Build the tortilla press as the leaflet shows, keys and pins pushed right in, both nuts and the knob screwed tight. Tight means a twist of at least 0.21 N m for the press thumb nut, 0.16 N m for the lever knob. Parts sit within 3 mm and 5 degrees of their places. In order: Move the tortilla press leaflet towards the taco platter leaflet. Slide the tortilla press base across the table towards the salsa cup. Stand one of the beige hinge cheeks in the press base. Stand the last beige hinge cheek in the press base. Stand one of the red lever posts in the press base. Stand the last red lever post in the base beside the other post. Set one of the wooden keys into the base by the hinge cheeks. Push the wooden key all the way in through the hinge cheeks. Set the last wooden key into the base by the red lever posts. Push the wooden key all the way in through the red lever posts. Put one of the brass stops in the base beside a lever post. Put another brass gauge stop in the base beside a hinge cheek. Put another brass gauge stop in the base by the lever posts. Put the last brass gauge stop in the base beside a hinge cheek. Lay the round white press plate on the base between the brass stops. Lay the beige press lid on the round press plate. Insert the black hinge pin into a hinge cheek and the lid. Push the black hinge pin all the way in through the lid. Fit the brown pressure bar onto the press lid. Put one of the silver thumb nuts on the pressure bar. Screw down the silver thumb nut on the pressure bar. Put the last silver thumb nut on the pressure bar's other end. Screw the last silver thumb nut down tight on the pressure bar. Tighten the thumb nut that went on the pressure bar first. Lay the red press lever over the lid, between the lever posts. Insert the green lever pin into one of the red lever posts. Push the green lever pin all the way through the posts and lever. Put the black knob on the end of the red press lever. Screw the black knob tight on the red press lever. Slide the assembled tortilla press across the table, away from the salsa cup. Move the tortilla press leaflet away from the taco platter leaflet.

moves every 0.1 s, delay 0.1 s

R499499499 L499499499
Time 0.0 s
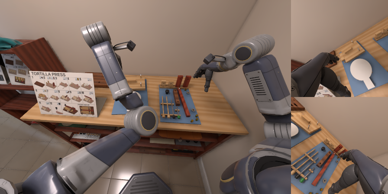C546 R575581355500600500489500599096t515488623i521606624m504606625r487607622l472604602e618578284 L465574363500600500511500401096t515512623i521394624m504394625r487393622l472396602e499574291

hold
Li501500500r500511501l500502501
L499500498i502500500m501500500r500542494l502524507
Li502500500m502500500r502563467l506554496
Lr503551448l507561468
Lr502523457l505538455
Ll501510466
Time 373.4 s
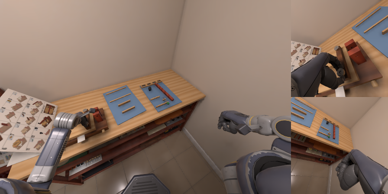C546 R594611307500600499489501599000t521544580i517548624m506544575r490540566l478538559e602620235 L404647328501600500560500420018t515470623i523437624m506437623r490460563l479461557e408624234

L499499499500515500500t504467486l500500498
L499500499500537500500t504470487i498516494m500514494r500500497l500500498e482485481
L499500499500550500500t502476491i499512496m500510496l500500498
L500500498501553500500t501478493i499511497m500509497r500499497l500499498
L500500498501552500500t500483495i499509498m500507498l500499498
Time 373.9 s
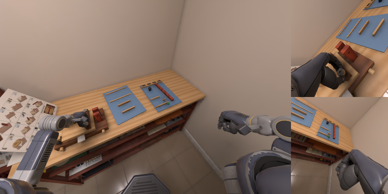C546 R594611307500600499489501599000t521544580i517548624m506544575r490540566l478538559e602620235 L404647328500600500498500400018t516471624i523436625m506438624r491460558l479460553e398615227

L499500499500552499500t499485496i499508498m500506498
L499500499500553499500t499489497i500507498m500505498r499499499l500499499
L499500499501555500500t498490497l500499499
L499500499501555500500t498491498m500504498r499499499
L500500499500555499500t498489497i498508498m500506498r500498499e491474551
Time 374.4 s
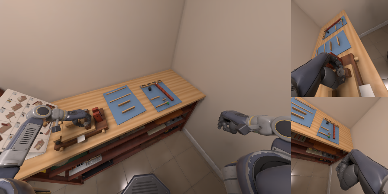C546 R594611307500600499489501599000t521544580i517548624m506544575r490540566l478538559e602620235 L403647328500600500421500439019t516471624i524436625m506437625r490458556l478458551e389604237

L500499499500546499500t499494499i499505499m500503499r500499500
L499499499500525500500t501499500i500501500m500501500r500501500
L499500499500508500500t501501500i501499500m500499500
L500500498500501500500t500503500i500497500m500497500r500501500
L500500498500488500500t500504500i500497500m500496500
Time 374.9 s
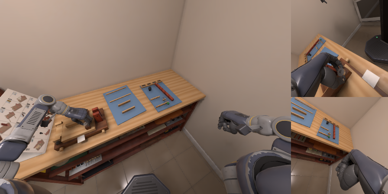C546 R594611307500600499489501599000t521544580i517548624m506544575r490540566l478538559e602620234 L403646328501600501401501488023t516473624i524433625m506435625r490458556l478458551e386596253

L500501498499467500500e500513468
L500500498499451500500m500497500r500501502l500501501
L501499498500446500500t499501500i500499500r500501506l500501503
L501499499500446500500l500501503e512520459
L501499499500448500500
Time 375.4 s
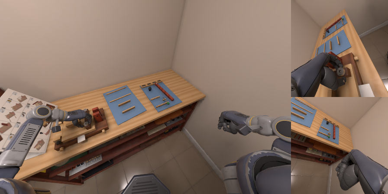C546 R594611307500600499489501599000t521544580i517548624m506544575r490540566l478538559e602620235 L403647328500600500444500417030t516476624i524431626m506431625r490460561l478459554e390606232

L502499499500450500500r500500502l500500502
L502500500500451499500m500499500r500500502
L501500500500450499500r500500502l500500502
L500499499500448500500r500500502
L500499499500450501500t500496500i500505500m500504500r500500503l501501504
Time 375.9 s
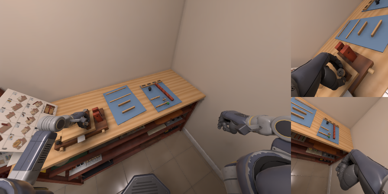C546 R594611307500600499489501599000t521544580i517548624m506544575r490540566l478538559e602620235 L404647328501600501534500406030t515476624i524431626m506430625r490460564l478460556e402618229

L500500499500469501500i500506500r500500502
Lt500496500m500504500
L499501498499498500500m500501500
L499500498499502500500t501486496i499506498m500505498r500500498l500500499
L500501499499522500500t502479493i498510496m500508496r500500497l500500497e488490489
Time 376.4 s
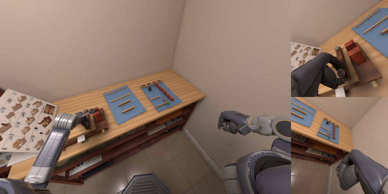C546 R594611307500600499489501599000t521544580i517548624m506544575r490540566l478538559e602620235 L404646328501600501559501419022t516473624i524436626m506434625r490460566l479461560e406622233

L500501499499543500500t501486496i498507498m500505498l501500497
L499500498500551500500t500485495i499507498m500506498r500500497
L498500498501551500500t500480493i498510497m500508497r500500497l501499498
L498500499501550500500t500478492i498512496m500510496l500500498
L498500499500550500500t500476491i498513495r500500497l500500498
